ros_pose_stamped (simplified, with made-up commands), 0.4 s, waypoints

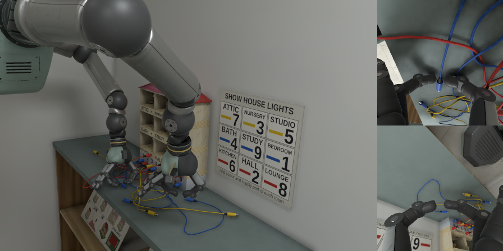R 356 -405 131, 19 17 -97, -65 76 0, 12, tips 0 -16 129, 23 102 129, 0 14 131, -23 103 129. L 397 -8 2, -6 -26 -96, 100 -8 -4, 12, tips 0 16 129, 23 -101 131, 0 -14 131, -23 -102 129. Base. Camera -169 -1054 542, 62 74 -25, 77 -63 4
right_pose: {position: {x: 0.3560, y: -0.4049, z: 0.1309}, orientation: {x: -0.344, y: 0.930, z: 0.045, w: 0.122}}
right_gripper: {position: 0.0120}
right_thumb: {thumb_x: 0.0000, thumb_y: -0.0156, thumb_z: 0.1288}
right_index: {index_x: 0.0230, index_y: 0.1025, index_z: 0.1290}
right_middle: {middle_x: 0.0000, middle_y: 0.0141, middle_z: 0.1311}
right_ring: {ring_x: -0.0230, ring_y: 0.1027, ring_z: 0.1288}
left_pose: {position: {x: 0.3967, y: -0.0082, z: 0.0016}, orientation: {x: 0.724, y: 0.676, z: -0.114, w: 0.076}}
left_gripper: {position: 0.0121}
left_thumb: {thumb_x: 0.0000, thumb_y: 0.0157, thumb_z: 0.1286}
left_index: {index_x: 0.0230, index_y: -0.1007, index_z: 0.1309}
left_middle: {middle_x: 0.0000, middle_y: -0.0140, middle_z: 0.1306}
left_ring: {ring_x: -0.0230, ring_y: -0.1023, ring_z: 0.1290}
base: {forward: 0.0000, left: 0.0000, turn_left: 0.000}

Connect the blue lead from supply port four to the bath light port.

right_pose: {position: {x: 0.3565, y: -0.4046, z: 0.1315}, orientation: {x: -0.344, y: 0.930, z: 0.045, w: 0.121}}
right_gripper: {position: 0.0119}
right_thumb: {thumb_x: 0.0000, thumb_y: -0.0152, thumb_z: 0.1289}
right_index: {index_x: 0.0230, index_y: 0.1019, index_z: 0.1298}
right_middle: {middle_x: 0.0000, middle_y: 0.0137, middle_z: 0.1311}
right_ring: {ring_x: -0.0230, ring_y: 0.1033, ring_z: 0.1293}
left_pose: {position: {x: 0.3965, y: -0.0096, z: 0.0002}, orientation: {x: 0.723, y: 0.677, z: -0.114, w: 0.077}}
left_gripper: {position: 0.0094}
left_thumb: {thumb_x: 0.0000, thumb_y: 0.0138, thumb_z: 0.1288}
left_index: {index_x: 0.0230, index_y: -0.1025, index_z: 0.1293}
left_middle: {middle_x: 0.0000, middle_y: -0.0120, middle_z: 0.1306}
left_ring: {ring_x: -0.0230, ring_y: -0.1021, ring_z: 0.1292}
